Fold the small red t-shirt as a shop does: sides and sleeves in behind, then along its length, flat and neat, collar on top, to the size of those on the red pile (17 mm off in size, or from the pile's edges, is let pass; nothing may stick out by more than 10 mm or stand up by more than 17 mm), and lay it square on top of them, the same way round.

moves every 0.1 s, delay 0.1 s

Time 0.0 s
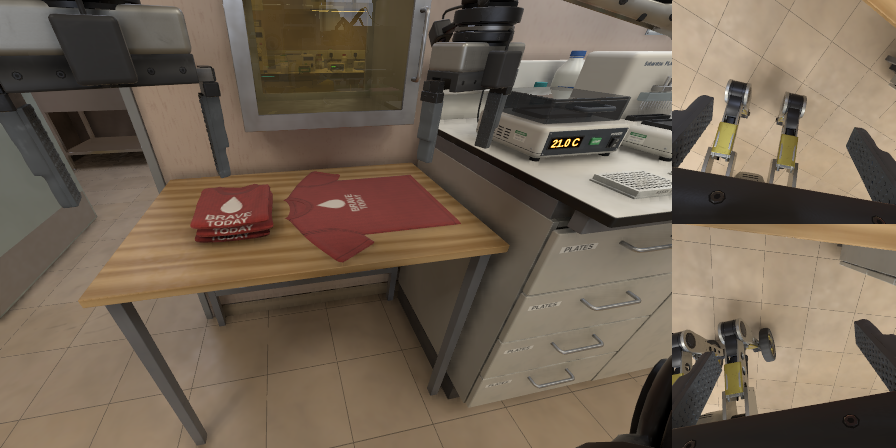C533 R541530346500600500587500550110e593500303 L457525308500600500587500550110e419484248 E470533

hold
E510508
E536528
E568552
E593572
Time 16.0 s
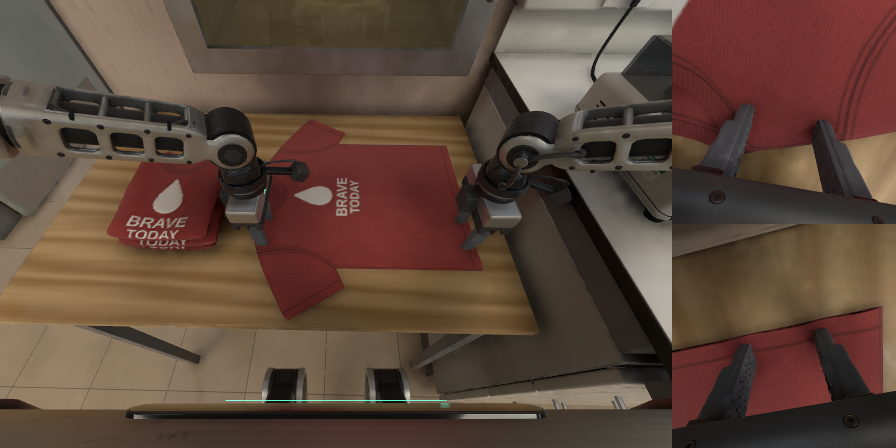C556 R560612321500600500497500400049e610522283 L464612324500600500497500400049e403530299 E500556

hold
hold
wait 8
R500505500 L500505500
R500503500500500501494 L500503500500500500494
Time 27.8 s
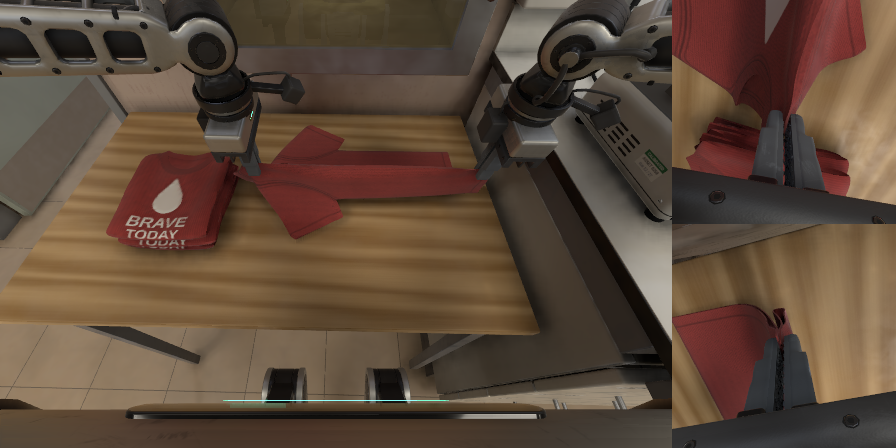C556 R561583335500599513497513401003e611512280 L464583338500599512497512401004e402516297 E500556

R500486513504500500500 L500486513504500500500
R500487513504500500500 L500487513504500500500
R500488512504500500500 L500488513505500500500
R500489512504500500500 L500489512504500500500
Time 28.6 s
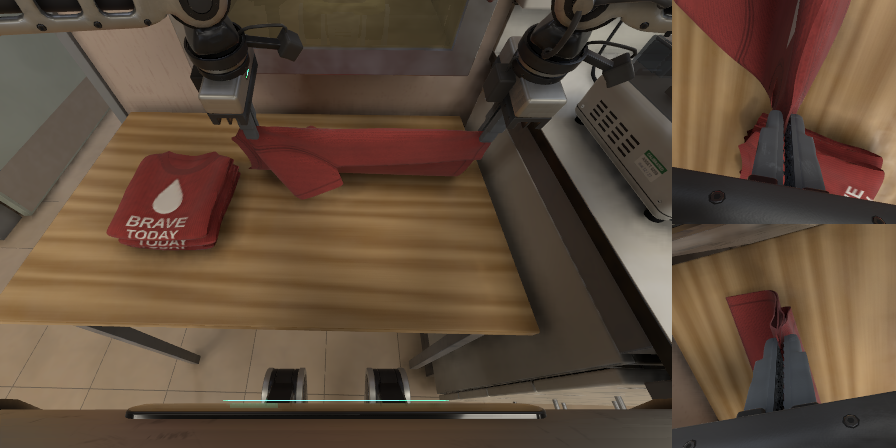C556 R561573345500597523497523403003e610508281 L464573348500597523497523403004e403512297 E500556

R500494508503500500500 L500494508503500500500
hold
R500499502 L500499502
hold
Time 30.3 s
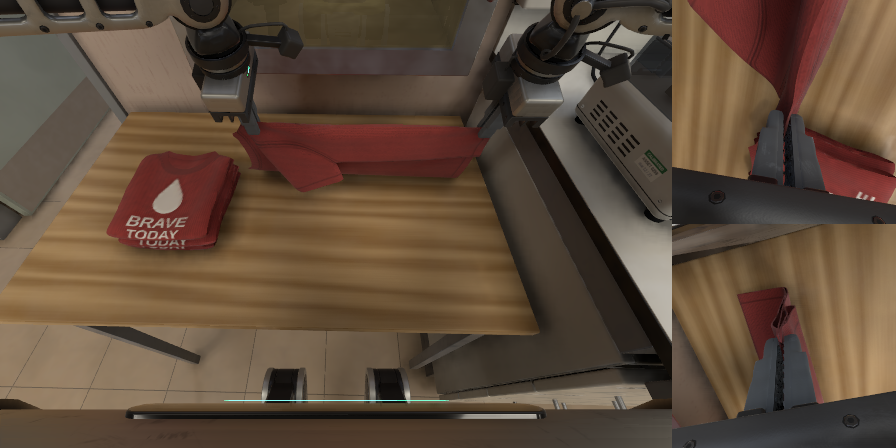C556 R561574347500596527497527404003e610509281 L464574350500596527497527404004e403512297 E500556

R500508495502500500500 L500508495
R500508495 L500508495
R500509494501500500500 L500508494501500500500
R500509493501500500500 L500509494502500500500
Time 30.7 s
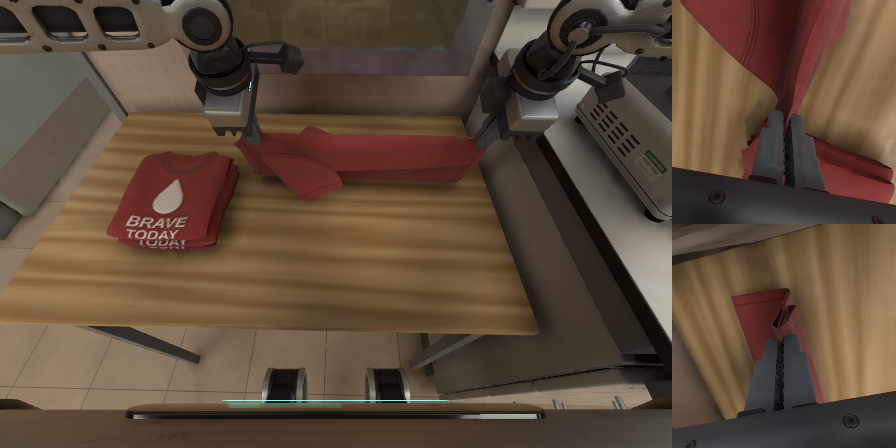C556 R561578345500596529497529404003e611511279 L464578347500596529497529404004e402514297 E500556

R500509493502500500500 L500509492
R500508493 L500508492501500500500
R500508492501500500500 L500508492502500500500
R500509491501500500500 L500509491
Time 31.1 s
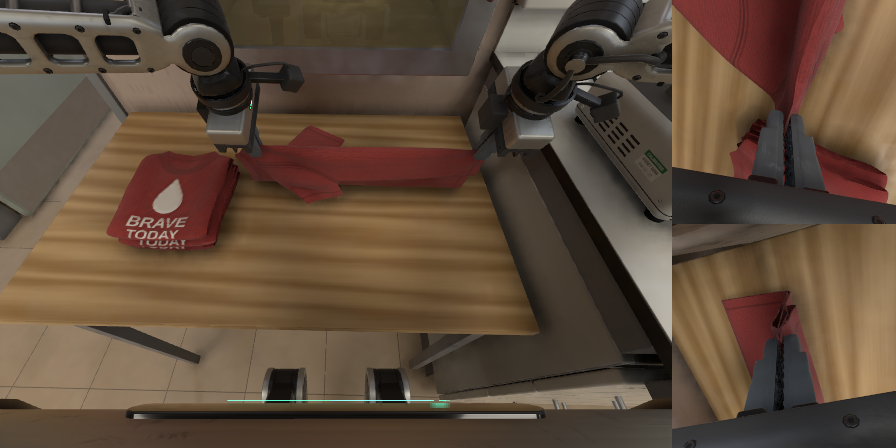C556 R561582341500595531497531405003e613512278 L464582344500595531497531405004e400515296 E500556

R500509490502500500500 L500509490502500500500
R500509490502500500500 L500509490
R500509490 L499509490501500500500e497500498
R500509489501500500500 L499509490502500500500
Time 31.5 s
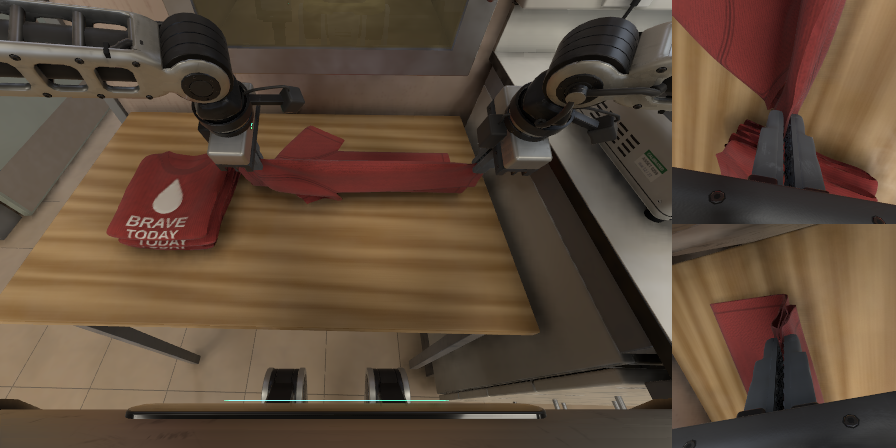C556 R561585337500594533497533406003e615514276 L464585340500595533497533405004e399517296 E500556

R501509489502500500500 L500508489
R501509488502500500500 L501509488501500500500
R500509489502500500500 L500509489502500500500
R500509489e502501496 L500509489
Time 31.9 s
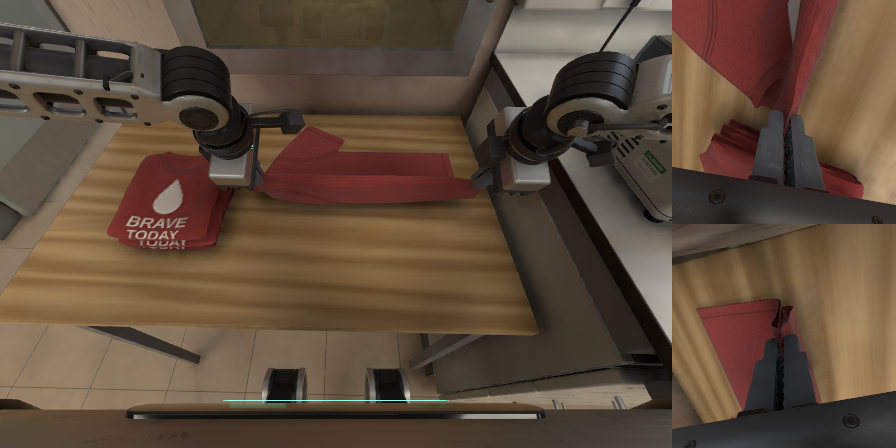C556 R561590332500594535497535407003e617517273 L464590335500594535497535406004e398518295 E500556

R500508488501500500500 L500509488501500500500
R500508488502500500500 L500509488502500500500
R500509488 L500508488
R500509488501500500500 L500508488501500500500
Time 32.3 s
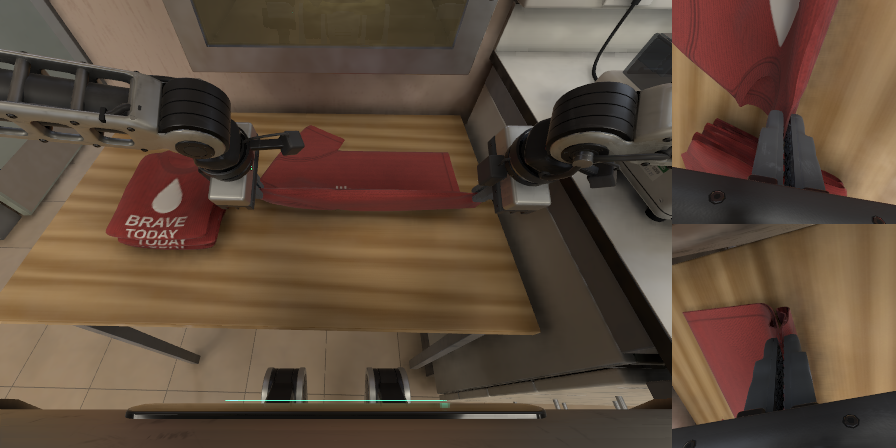C556 R561593327500593537497537407003e618517271 L464593330500593537497537407004e397520294 E500556

R500508488502500500500 L500508488501500500500
R500508488 L499508488502500500500
R500507488501500500500 L499508488
R500507488501500500500 L500508488501500500500
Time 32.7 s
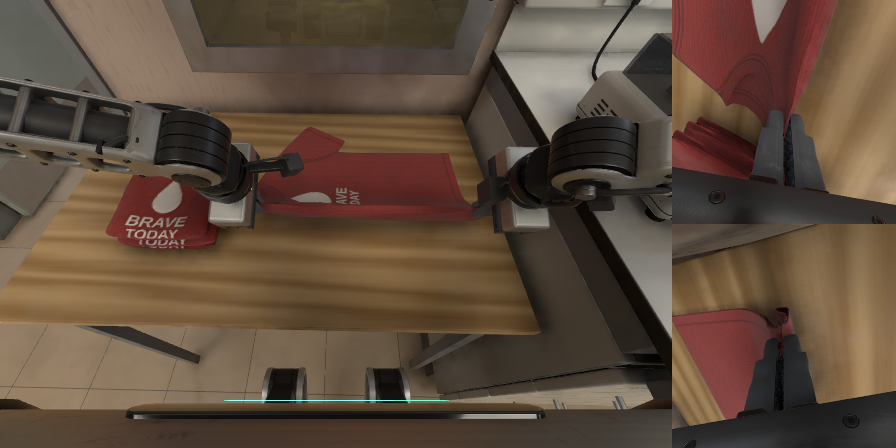C556 R561596321500592539497539408003e620520268 L464597324501592539497539408004e396523293 E500556

R501508488502500500500e504510493 L500508488502500500500e502503500
R501508489e505511492 L500508488
R500508489501500500500 L500508489501500500500
R500508489501500500500 L500508489501500500500
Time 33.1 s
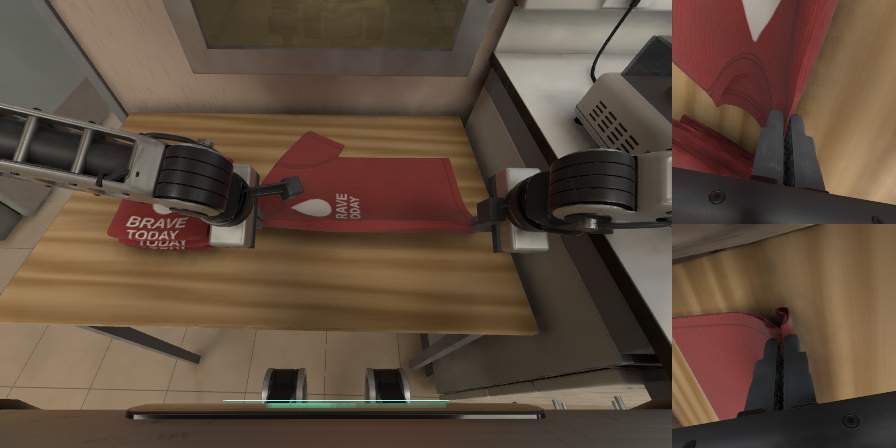C556 R561601316500591541497541409003e621524265 L464601319501591541497541409004e396526294 E500556

R500508489502500500500 L500507489
R500507489 L500507489502500500500
R500507489501500500500 L500507490
R500506490501500500500 L500506490
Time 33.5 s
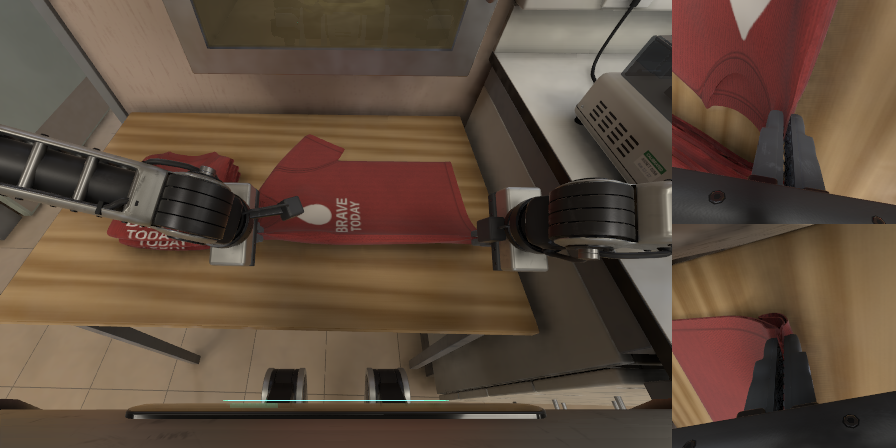C556 R561604312500590543497543410003e622526263 L464604314501590543497543410004e396529294 E500556

R500506490 L500506490501500500500
R500506490501500500500e502507494 L500506491
R500506491e502508494 L500506491501500500500
R500505492501500500500 L500505491
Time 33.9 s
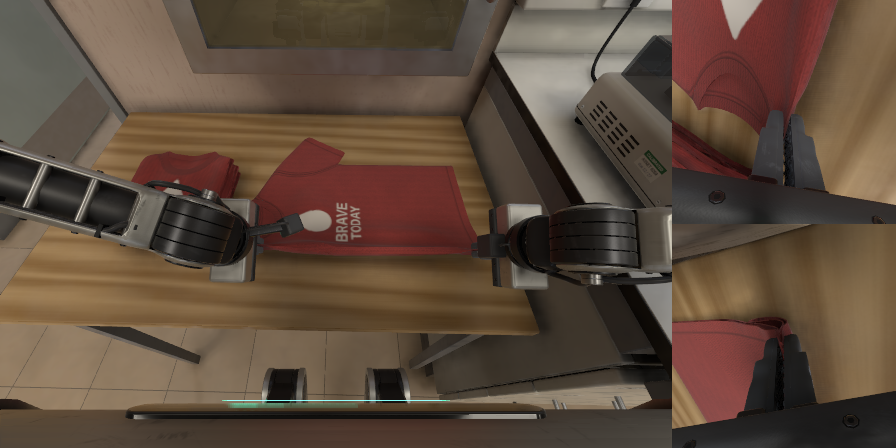C556 R561606307500590544497544410003e623529261 L464606310501590544497544410004e396531294 E500556

R500505492 L500505492501500500500
R500505491501500500500 L500505492
R500504492 L500505492501500500500
R500504493 L500504493
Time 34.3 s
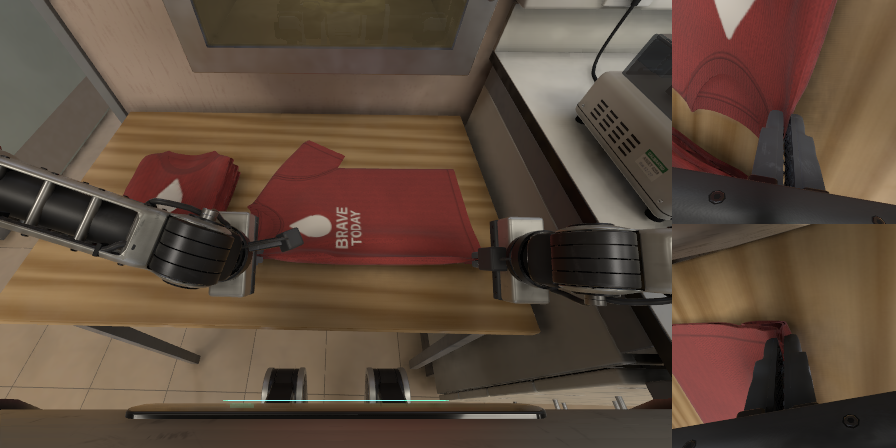C556 R560608304500589545497545411003e624530260 L464608307501589545497545411004e397534293 E500556

R500504494501500500500e501506495 L500503494
R500503495e501507494 L500503494501500500500
R500502496
hold
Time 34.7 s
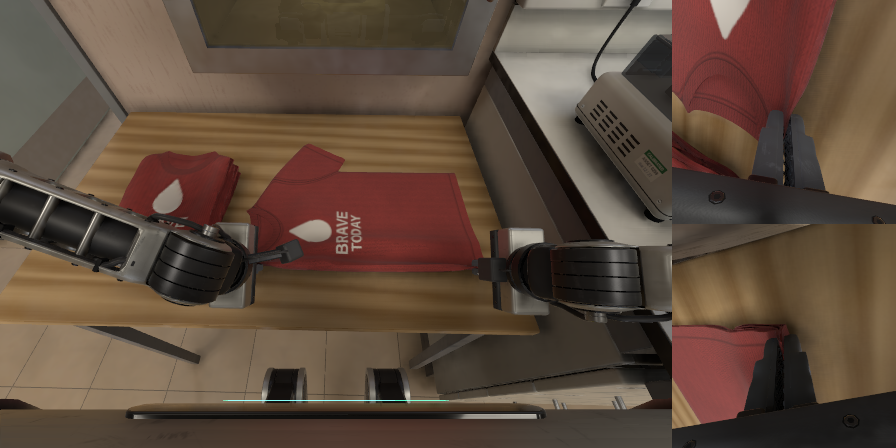C556 R560610302500589546497546411003e624532258 L464610304501589546497546411004e397536294 E500556

R500500500
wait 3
R500500500500500500510 L500500500500500500510
R500499500500500500517 L499499500500500500517
hold
